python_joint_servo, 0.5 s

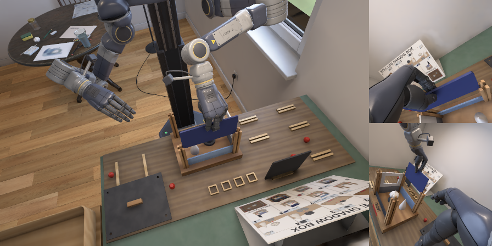R joints 78 47 -42 110 92 -94 -17, 410 -275 1156, 13 39 -91, 78 53 34, 96, tips 15 -12 123, 21 106 124, 4 106 125, -13 107 122, -28 104 102. L joints 12 105 -96 82 67 -77 81, 576 -4 1142, 5 -2 -100, -99 -11 -5, 0, tips 15 -39 125, 24 -53 126, 7 -56 126, -10 -43 56, -22 -42 51. Torso joints 667. Base. Camera 953 -127 1708, -59 7 -80, 27 95 -12
right.servo_j([1.357, 0.821, -0.735, 1.928, 1.598, -1.635, -0.303])
right.gripper.move(0.096)
right.move_thumb(0.015, -0.012, 0.123)
right.move_index(0.021, 0.106, 0.124)
right.move_middle(0.004, 0.106, 0.125)
right.move_ring(-0.013, 0.107, 0.122)
right.move_little(-0.028, 0.104, 0.102)
left.servo_j([0.209, 1.833, -1.670, 1.433, 1.161, -1.341, 1.419])
left.gripper.move(0.000)
left.move_thumb(0.015, -0.039, 0.125)
left.move_index(0.024, -0.053, 0.126)
left.move_middle(0.007, -0.056, 0.126)
left.move_ring(-0.010, -0.043, 0.056)
left.move_little(-0.022, -0.042, 0.051)
torso.move(0.667)
base.move(0.000, 0.000, 0.000)

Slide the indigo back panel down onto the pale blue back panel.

right.servo_j([1.357, 0.822, -0.734, 1.927, 1.599, -1.635, -0.302])
left.servo_j([0.201, 1.766, -1.729, 1.445, 1.090, -1.294, 1.474])
left.move_thumb(0.018, -0.054, 0.120)
left.move_index(0.022, -0.044, 0.123)
left.move_middle(0.006, -0.050, 0.123)
left.move_ring(-0.010, -0.043, 0.055)
left.move_little(-0.021, -0.042, 0.051)
